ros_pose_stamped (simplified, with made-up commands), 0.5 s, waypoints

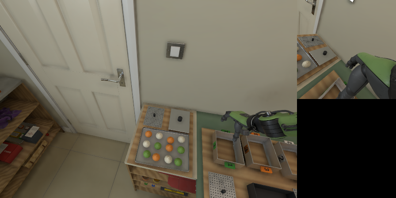R 439 -427 225, 0 0 -100, 100 -1 0, 92, tips 15 -8 124, 24 97 126, 6 101 125, -10 40 66. Base. Camera 131 -8 821, 67 -8 -74, -11 -99 0
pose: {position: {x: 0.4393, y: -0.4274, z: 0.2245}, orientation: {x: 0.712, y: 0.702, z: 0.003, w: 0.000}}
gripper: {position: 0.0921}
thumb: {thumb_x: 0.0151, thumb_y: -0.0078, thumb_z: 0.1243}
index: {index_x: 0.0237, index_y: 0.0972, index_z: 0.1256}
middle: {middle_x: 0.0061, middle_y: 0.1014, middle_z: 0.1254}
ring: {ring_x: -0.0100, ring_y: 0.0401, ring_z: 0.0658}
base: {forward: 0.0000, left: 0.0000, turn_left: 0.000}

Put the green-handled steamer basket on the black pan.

pose: {position: {x: 0.3849, y: -0.4302, z: 0.1900}, orientation: {x: 0.804, y: 0.590, z: 0.063, w: 0.032}}
gripper: {position: 0.0452}
thumb: {thumb_x: 0.0152, thumb_y: 0.0171, thumb_z: 0.1244}
index: {index_x: 0.0237, index_y: 0.0733, index_z: 0.1255}
middle: {middle_x: 0.0061, middle_y: 0.0771, middle_z: 0.1254}
ring: {ring_x: -0.0101, ring_y: 0.0397, ring_z: 0.0663}
